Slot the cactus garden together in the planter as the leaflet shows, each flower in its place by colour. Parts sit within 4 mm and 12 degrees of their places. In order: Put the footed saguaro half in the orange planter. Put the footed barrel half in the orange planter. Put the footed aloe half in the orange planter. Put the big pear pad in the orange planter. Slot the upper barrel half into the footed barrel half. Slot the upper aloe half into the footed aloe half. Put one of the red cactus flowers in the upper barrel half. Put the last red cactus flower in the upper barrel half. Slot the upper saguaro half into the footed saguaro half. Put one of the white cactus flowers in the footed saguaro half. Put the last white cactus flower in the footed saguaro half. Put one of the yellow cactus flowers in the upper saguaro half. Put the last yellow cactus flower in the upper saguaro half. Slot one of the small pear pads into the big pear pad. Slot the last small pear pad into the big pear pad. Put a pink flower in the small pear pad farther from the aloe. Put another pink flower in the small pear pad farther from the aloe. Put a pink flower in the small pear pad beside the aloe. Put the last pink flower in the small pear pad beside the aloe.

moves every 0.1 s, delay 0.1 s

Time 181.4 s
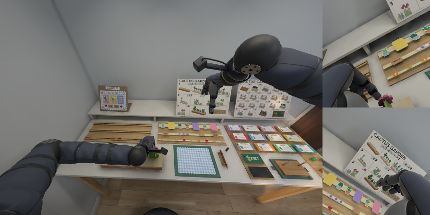C541 R545565331500600500508500600096t515488623i521606624m504606625r487607622l472604602e615543281 L488647324519598510501510401005t515467624i515438626m506456570r490460563l479460556e398595292 E505541

L500495500m500500502r500500502l500500502
L500488500m500500502r500500502
L492485504m500500502e493488501
L482486510m500500502l500501501e483482497
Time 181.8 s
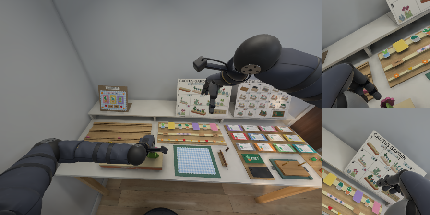C541 R545565331500600500508500600096t515488623i521606624m504606625r487607622l472604602e615543281 L488644324519598510501510401005t515468624i516438626m506457572r490460565l478460559e398594292 E505541

L469491518e474479489
L459496523499500501500e468478483
L454500525499500502500e469478480
L453503525499500502500e472479479
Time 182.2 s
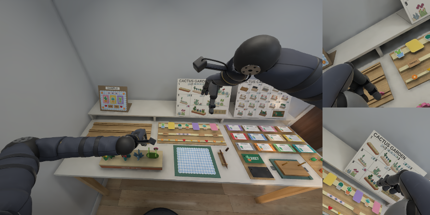C541 R545565331500600500508500600096t515488623i521606624m504606625r487607622l472604602e615543281 L474641332517598509501509400005t515468624i516438626m506457574r490460566l478461559e388585288 E505541

L453504524499499501500e475480479
L453504523498499501500
L453505521498500502500
L452505520499500502500
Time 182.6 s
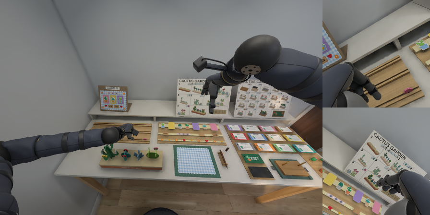C541 R545565331500600500508500600096t515488623i521606624m504606625r487607622l472604602e615543281 L453642343515599507501507400005t515468624i516438626m506457574r490460566l478461559e377577279 E505541

L451506519499500502500
L451507518499500502500
L451507517499500502500
L450507515499500502500e493489490
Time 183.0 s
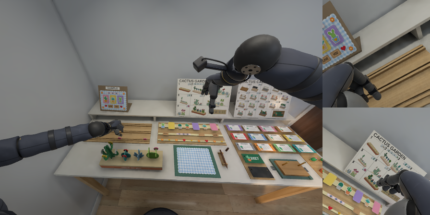C541 R545565331500600500508500600096t515488623i521606624m504606625r487607622l472604602e615543281 L432646351512599505501505400005t515468624i516438626m506457574r490460566l478461559e371572272 E505541

L450508514499500502500e494489492
L450509512499499502500
L450509510499499502500
L449509510499500502500
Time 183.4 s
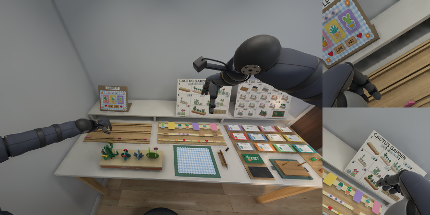C541 R545565331500600500508500600096t515488623i521606624m504606625r487607622l472604602e615543281 L410649357509599503501503400005t515468624i516438626m506457574r490460566l478461559e369568268 E505541

L449509509499500502500
L449510507499500502500
L449512506499500502500
L449512505499500502500
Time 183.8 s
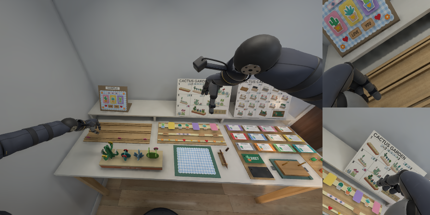C541 R545565331500600500508500600096t515488623i521606624m504606625r487607622l472604602e615543281 L388653360507600502501502400005t515468624i516438626m506457574r490460566l478461559e368567267 E505541

L450514503499500502500
L451516503499500502500
L457518503
L466520502
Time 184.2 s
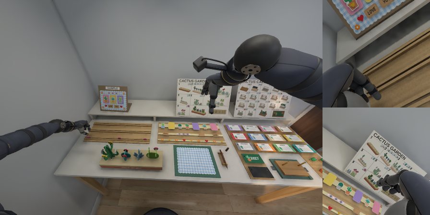C541 R545565331500600500508500600096t515488623i521606624m504606625r487607622l472604602e615543281 L366660362505600500502500400005t515468624i516438626m506457574r490460566l478461559e370571269 E505541

L479520500500500501500
L491517500
L499510500
L501504500
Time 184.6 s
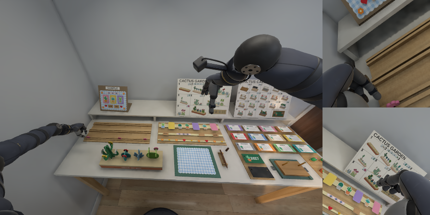C541 R545565331500600500508500600096t515488623i521606624m504606625r487607622l472604602e615543280 L359668362504600500502499400005t515468624i516438626m506457574r490460566l478461559e374580273 E505541

hold
hold
L500508500
L500516500500501500500
L501517500
